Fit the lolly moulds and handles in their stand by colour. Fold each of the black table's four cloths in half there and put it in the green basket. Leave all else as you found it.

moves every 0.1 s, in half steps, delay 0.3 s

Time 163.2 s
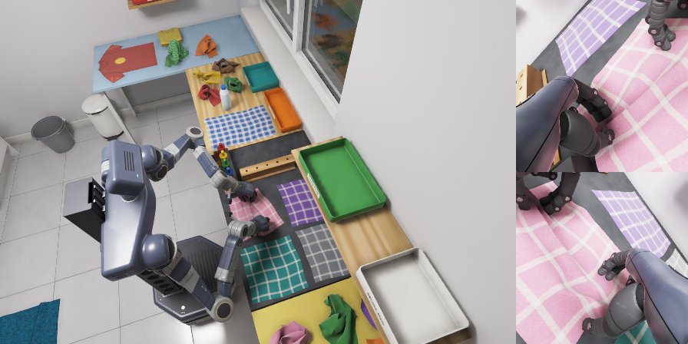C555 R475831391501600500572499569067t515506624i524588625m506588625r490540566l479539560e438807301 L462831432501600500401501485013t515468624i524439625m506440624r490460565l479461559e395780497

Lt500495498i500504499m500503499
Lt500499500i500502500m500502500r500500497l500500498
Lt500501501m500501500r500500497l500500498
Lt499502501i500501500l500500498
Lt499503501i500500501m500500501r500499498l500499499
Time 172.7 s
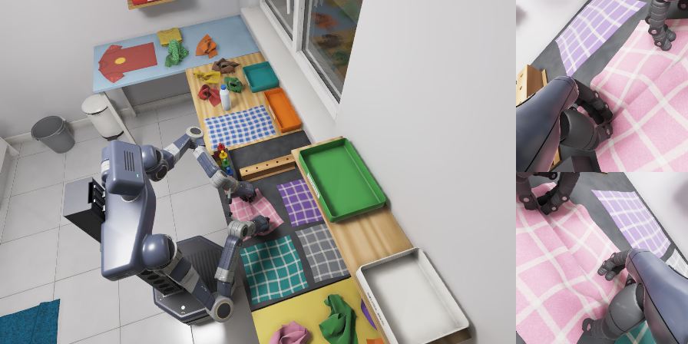C555 R475831391501600500572499569068t515505624i524588625m507588625r490540566l479539560e438807301 L462831432501600500401501485003t515462624i524444625m506444625r490459565l479460559e395780497

Lt501494498i499504498m500504498r500500497l501499498
Lt500496499i499503499m500503499l500500498
Lt500498499i499502499m500502499r500500497l500500498
Lr500499498l500500498
Lt500499500i500502500
Lt500497499
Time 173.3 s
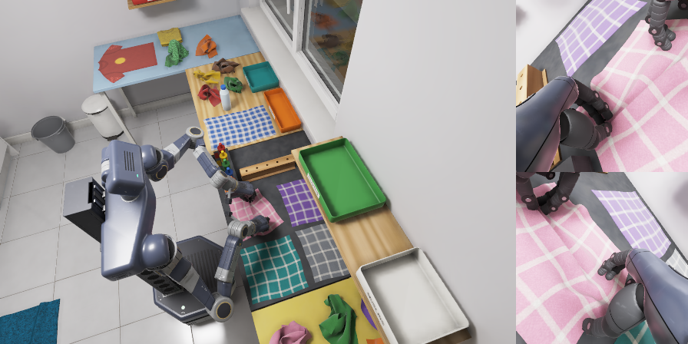C555 R475831391500600500572499569068t515506624i524588625m507589625r490540566l479539560e438807301 L462831432501600500401501484000t515460623i524445625m506444625r490460560l479460555e395780497

Lt501493498i499504499m500504498l500499499
Lr499499498
Lt500496499i499502499m500503499l500499498
Lt500497499i500502499m500502499l500500499
Lt500499500i500501500r500500501
Lm500501500r500500502l501501502
Lr500501503
Lt500500501l501501503
Lr500501502
Lr500500502l500500502
Lr500500502l500500502
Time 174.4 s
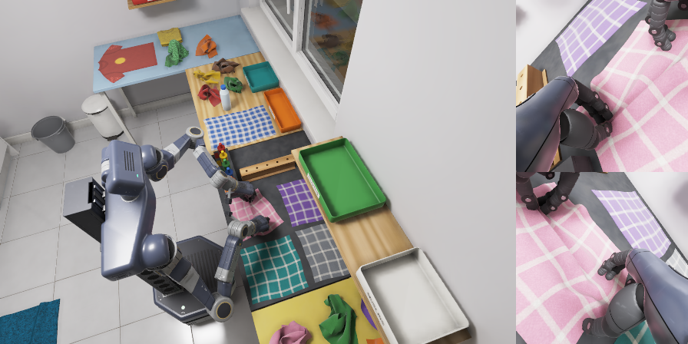C555 R475831391500600500572500569068t515506624i524588625m507589625r490540566l479539560e438807301 L462831432501600500401501484001t515460624i523445625m507444625r490458559l479460554e395780497

Lm499503500r500500502
hold
Lr500501502l500500501
Rt501500500 Li500502500m500502499
Lt500498499i500503499m500503498
Lt501489496i499507498m500507497
Lt503477490i497513495m499513494r500499498l501500498
Lt504467483i496518492m498518490r500500497
Ll501499498
Lm498517490r500500497l500499498
Ll500500498
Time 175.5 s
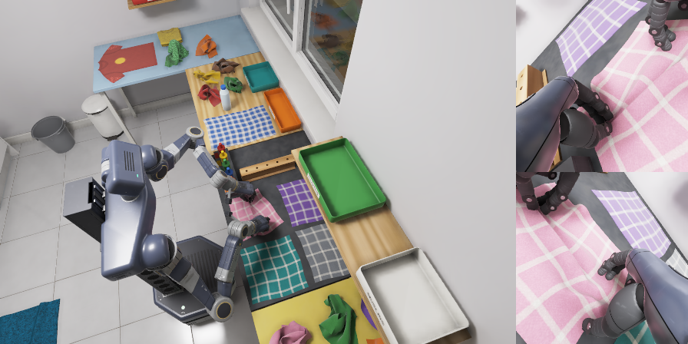C555 R475831391500600500572500569068t515505624i524588625m507589625r490540566l479539560e438807301 L462831432501600500401501484000t515459624i523446626m506445626r490460563l479460557e395780497

Lt503467482r500499497l500500498
Lr500499497l500499498
Ll500499498
Lr500499498l500499498
hold
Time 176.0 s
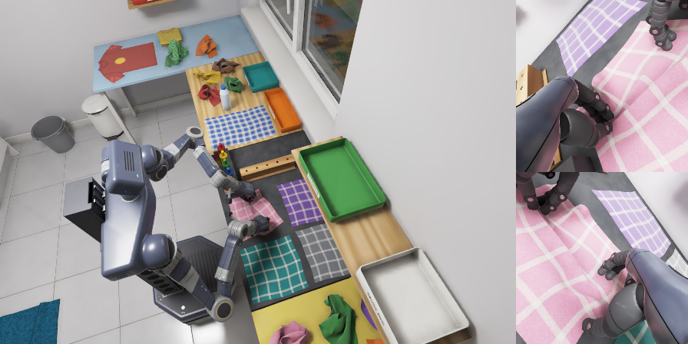C555 R475831391500600500572500569068t515505624i524588625m507589625r490540566l479539560e438807301 L462831433501600500401501484000t516459624i525446626m507446625r490459560l479460554e395780497

Lr500499499
Lr500499499
hold
hold
Rt500501501
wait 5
Rt501500499
hold
hold
hold
Rm500499500
hold
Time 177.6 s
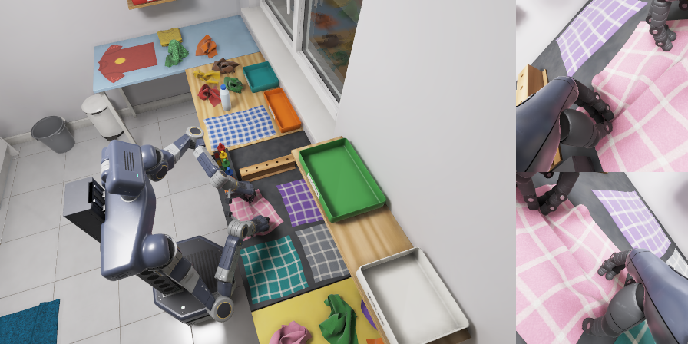C555 R475831391500600500572500569068t515505624i524588625m507589625r490540566l479539560e438807301 L462831433501600500401501484000t516459624i525446626m507446625r490457556l478458551e395780497

hold
hold
hold
Rm499499501
hold
Rt501501501
hold
hold
hold
hold
R498504498500500500500
Rm500500499
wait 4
Rt501500499
hold
hold
hold
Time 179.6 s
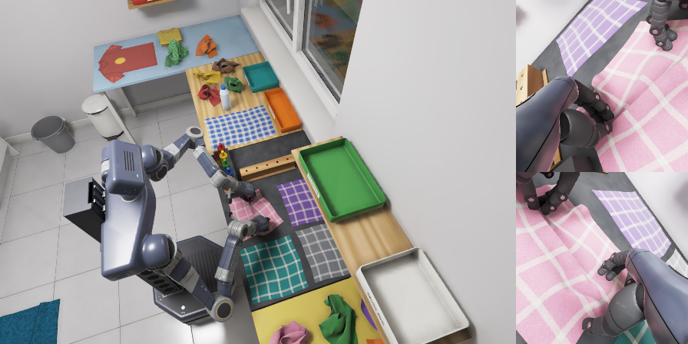C555 R475831391500600500572500570067t515506624i524588625m506588625r490540566l479539560e438807301 L462831433501600500401501484000t516459624i525446626m507446625r490457556l478458551e395780497

hold
Rm501500501
Rt500500501
hold
R498502500
Rm500501500
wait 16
Rt500500499m499501500
hold
hold
hold
hold
Rt501500501
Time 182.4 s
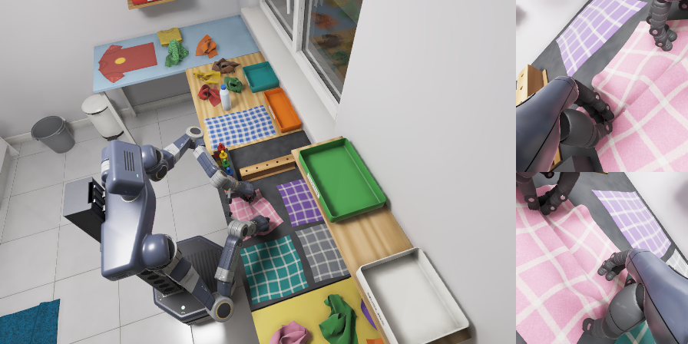C555 R475831391501600500572499570068t515505624i524588625m506588625r490540566l479539560e438807301 L462831433501600500401501484000t516459624i525446626m507446625r490457556l478458551e395780497

Rm500501500
hold
Rm501501500
Rm501500500
hold
hold
Rm500499500
hold
hold
Rt500501500
hold
hold
Rm499499500
hold
hold
hold
hold
hold
hold
Rm501499500
hold
Rt501500500
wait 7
Rm499500501
hold
hold
hold
hold
hold
Rm500501500
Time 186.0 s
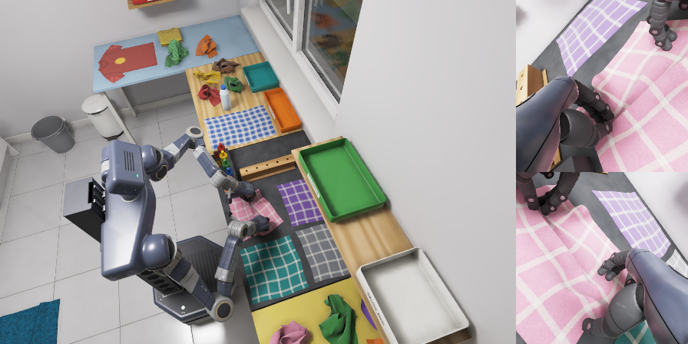C555 R475831391501600500572499570067t515505624i524588625m506588626r490540566l479539560e438807301 L462831433501600500401501484000t516459624i525446626m507446625r490457556l478458551e395780497

hold
Rt501501501
hold
hold
Rm500501499
hold
hold
hold
Rt500500499m500499500
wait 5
Rm500500501
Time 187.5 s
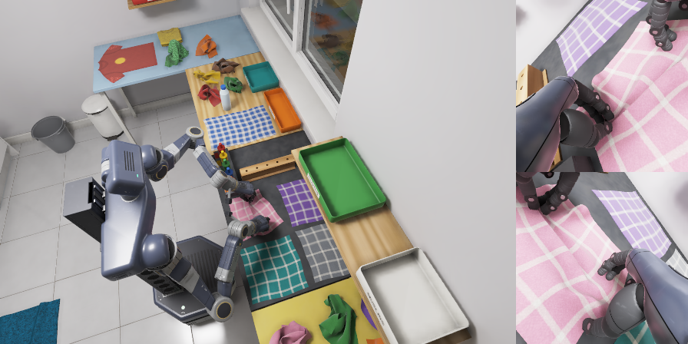C555 R475831391500600500572499570068t515505624i524588625m506588625r490540566l479539560e438807301 L462831433501600500401501484000t516459624i525446626m507446625r490457556l478458551e395780497

hold
hold
hold
hold
hold
Rt501501501
hold
hold
hold
hold
Rm500500499
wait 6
Rt500500499
hold
hold
Rm500500501
hold
hold
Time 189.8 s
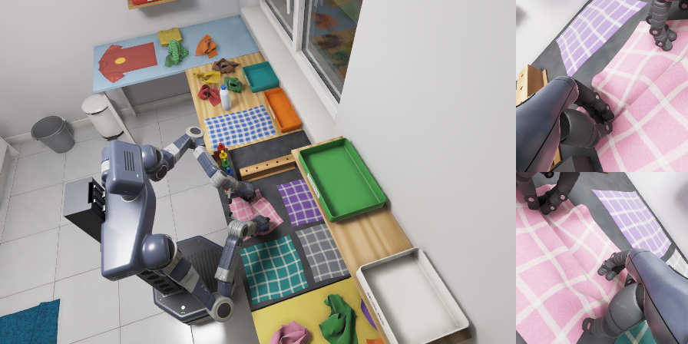C555 R475831391500600500572500570067t515505624i524588625m506588625r490540566l479539560e438807301 L462831433501600500401501484000t516459624i525446626m507446625r490457556l478458551e395780497

hold
Rt500500501
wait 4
Rt501500500
R498500498
hold
Rm501501500
hold
hold
hold
Rm499500500
